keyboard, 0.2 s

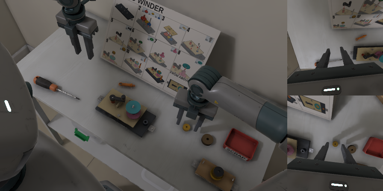R 178 812 393, 0 100 0, 92 0 -40, 53. L -201 721 637, 0 100 -1, 90 0 -44, 44. Base. Camera 850, 2 85 53, 100 -3 0

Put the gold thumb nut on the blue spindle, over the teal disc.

R> d1 r1
